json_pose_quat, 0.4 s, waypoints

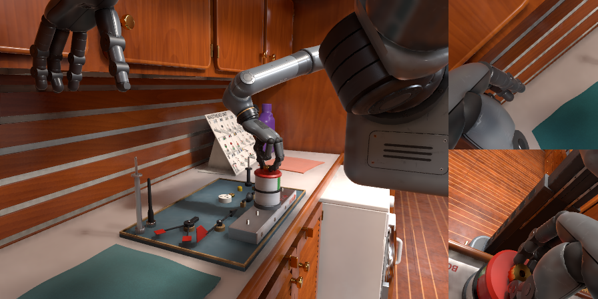R 387 -204 166, 1 -1 -100, -98 19 -1, 18, tips 17 30 123, 25 65 124, 6 65 124, -13 40 59. L 429 334 397, 0 0 -100, -100 0 0, 96, tips 17 13 122, 29 -106 123, 6 -107 125, -18 -107 121. Base. Camera 47 630 390, 49 -85 -20, -87 -50 -1
{"right": {"position": [0.387, -0.204, 0.166], "rotation": [0.001, -0.635, 0.773, -0.006], "gripper": 0.018, "thumb": [0.017, 0.030, 0.123], "index": [0.025, 0.065, 0.124], "middle": [0.006, 0.065, 0.124], "ring": [-0.013, 0.040, 0.059]}, "left": {"position": [0.429, 0.334, 0.397], "rotation": [0.000, -0.707, 0.707, -0.003], "gripper": 0.096, "thumb": [0.017, 0.013, 0.122], "index": [0.029, -0.106, 0.123], "middle": [0.006, -0.107, 0.125], "ring": [-0.018, -0.107, 0.121]}, "base": [0.000, 0.000, 0.000]}

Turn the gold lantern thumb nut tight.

{"right": {"position": [0.385, -0.204, 0.166], "rotation": [0.003, -0.199, 0.980, -0.005], "gripper": 0.005, "thumb": [0.017, 0.032, 0.123], "index": [0.025, 0.064, 0.124], "middle": [0.006, 0.064, 0.124], "ring": [-0.013, 0.041, 0.058]}, "left": {"position": [0.428, 0.334, 0.397]}}
